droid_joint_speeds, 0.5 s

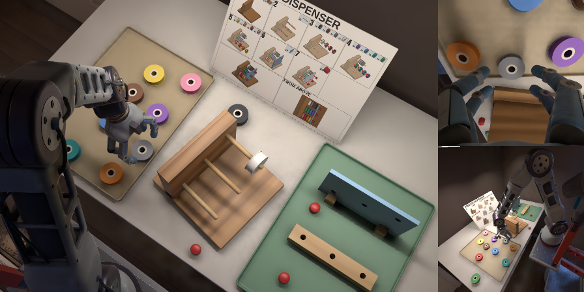R joints -33 20 130 -14 35 44, 645 176 73, 1 -16 -99, 100 1 1, 65, tips 19 -41 146, 18 41 147, -18 40 146, -18 -40 146. Torso joints 342. Base. Camera 414 -245 1124, 30 22 -93, 57 -82 -1

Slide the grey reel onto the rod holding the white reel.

[0.01, 0.19, 0.03, -0.11, -0.22, 0.11, 0.63, 0.001, 0.013, 0.000, 0.000, -0.013, 0.000, 0.000, -0.012, 0.000, 0.000, 0.012, 0.000, 0.000, 0.000, 0.000, 0.000]
